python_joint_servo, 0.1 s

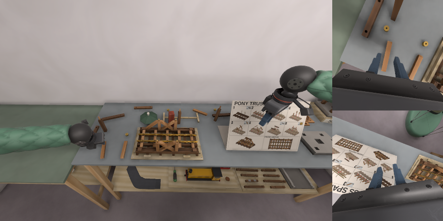R joints 116 82 -119 131 91 -86 15, 541 -426 1163, 0 0 -100, -54 84 0, 30. L joints 82 78 -115 135 41 -66 -94, 539 390 957, 37 9 -93, 24 -97 0, 36. Torso joints 830. Base. Head 1 43. Camera 141 3 1595, 73 2 -69, 3 -100 0
right.servo_j([2.031, 1.427, -2.075, 2.288, 1.584, -1.494, 0.270])
right.gripper.move(0.030)
left.servo_j([1.438, 1.354, -2.003, 2.359, 0.711, -1.150, -1.643])
left.gripper.move(0.036)
torso.move(0.830)
base.move(0.000, 0.000, 0.000)
head.move(0.025, 0.750)

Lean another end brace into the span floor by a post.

right.servo_j([2.030, 1.427, -2.076, 2.288, 1.583, -1.494, 0.270])
left.servo_j([1.431, 1.346, -2.024, 2.348, 0.680, -1.129, -1.625])
head.move(0.023, 0.749)
